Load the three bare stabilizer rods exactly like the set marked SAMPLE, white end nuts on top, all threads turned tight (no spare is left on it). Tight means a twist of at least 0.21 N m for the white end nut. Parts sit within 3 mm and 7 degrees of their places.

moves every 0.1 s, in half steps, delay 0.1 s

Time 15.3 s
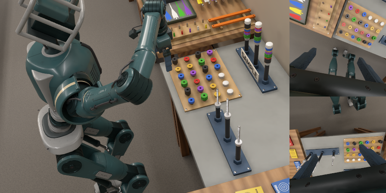C545 R479723510500600500464500593110e462681439 L478719606500600500536500407110e405678623

hold
B501502499
B505506497
B510512493
B515518490
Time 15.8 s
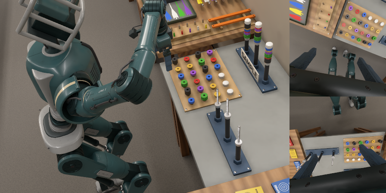C545 R480723511500600500465500594110e462681440 L479719607500600501535500406110e406678624

B520524487
B523528485
B526531483
B528533482
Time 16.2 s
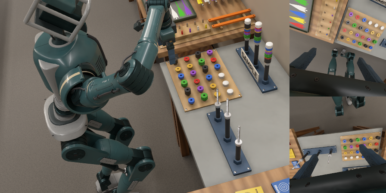C545 R484723520500600500469500595110e463681448 L487719616500600501531500405110e414678634

B529534482
B528534482
B528534482
B526532482
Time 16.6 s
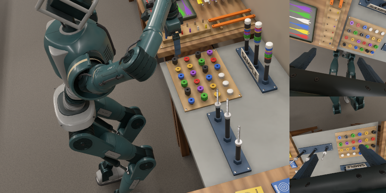C545 R490723533500600500474500597110e465681462 L498719628500600500526500403110e427678650

B523528484
B520523487
B516518490
B511514493
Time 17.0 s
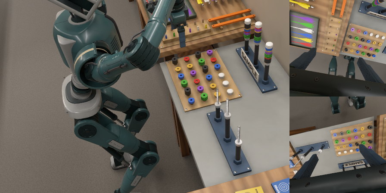C545 R496723542500600500478500598110e467681473 L508719637500600500522500402110e438678663

B506508496
hold
hold
hold
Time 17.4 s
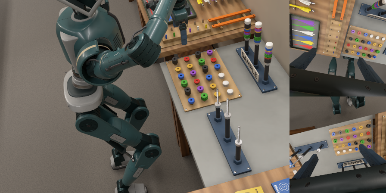C545 R497723544500600500479500598110e468681476 L511719639500600500521500402110e442678667

hold
hold
E494496
E475485
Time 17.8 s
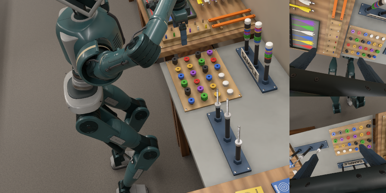C545 R497723544500600500479500598110e468681476 L510719639500600500521500402110e442678667

E454473
E446468
E459475
hold
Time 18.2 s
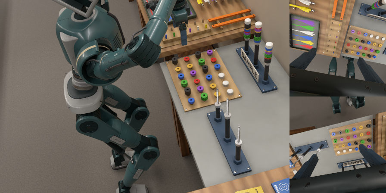C545 R497723544500600500479500598110e468681476 L510719639500600500521500402110e442678667

hold
hold
hold
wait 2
R504514499502518498460 L498500509
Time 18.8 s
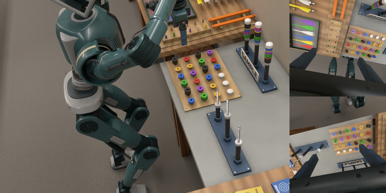C545 R497723544500600500479500598110e468681476 L510719639500600500521500402110e442678667

R508530499505538495460 L494500522
R512546498507558493460 L490500543
R514558499509576492460e491506483 L488500563
R514564499510584490460e489502486 L483500583
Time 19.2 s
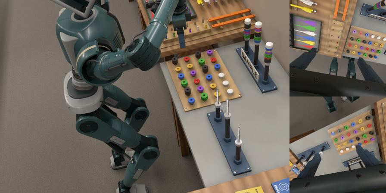C545 R498728544503600502498498600094e468683474 L510719642500600500521500402110e440679670

R516564497510584490463e491502487 L479500594
R516562497510584490500e495500493 L480500587
R515564495512584490500e501506496 L485502572
R516564497517584491500e510524488 L489500549
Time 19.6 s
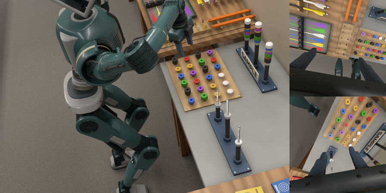C545 R502742543512599504556490582058e466683472 L506719660501600500521500402110e434681678

R516564497521584494500e513532483 L493500530
R518564497525582493500e515542483 L498500513
R518562497525582493500e519548482 L501500504
R516564497525582493500e520546486
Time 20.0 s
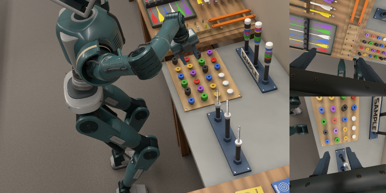C545 R506757543523597507594476524044e469690469 L504719670501600500521500402110e431683681

R516564497525582493500e519538494
R516566497528582495500e521548492
R518568497529580494500
R519574494534578496500
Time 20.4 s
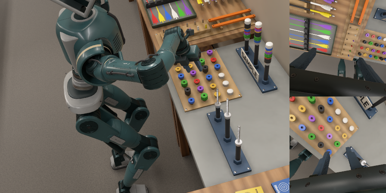C545 R509772542533594508588473461044e474700467 L504719670500600500521500402110e432683681

R520580496538578495500e515564491
R520580496538578495500e514576489
R520574496534572498500e513570495
R515558495528556497500e511546502
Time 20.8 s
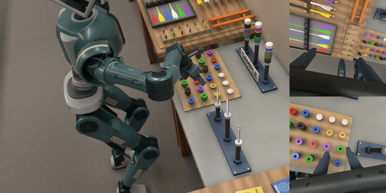C545 R514789541542590511550487414044e477713466 L504719670500600500521500402110e432683681

R509538496518538497500e506530501
R504518499510520498500e502518500
Re500508498
hold
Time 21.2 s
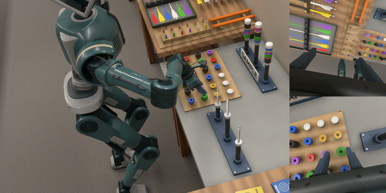C545 R516798540547588510522499402044e479721466 L504719670500600500521500402110e432683681

hold
R501512496
R505526493
R505542493
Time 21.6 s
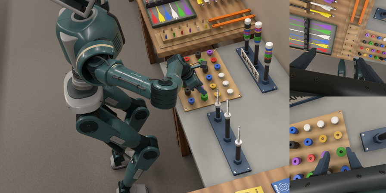C545 R516798540547588510521500402044e479721466 L504719670500600500521500402110e432683681

R505550493
R503542495e508514511
R502524498e505506507
R500510500
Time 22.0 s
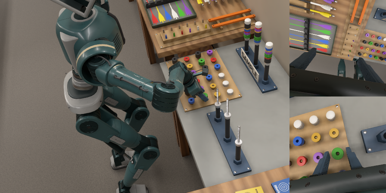C545 R517808538547588510521500402044e480726467 L504719670500600500521500402110e432683681

hold
hold
R500498500500500500482
hold
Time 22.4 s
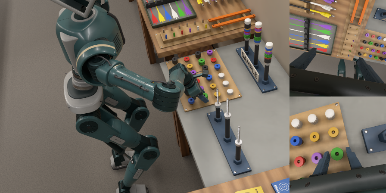C545 R517810538547588510521500402044e480726467 L504719670500600500521500402110e432683681

R500500500
hold
hold
hold
R500488500
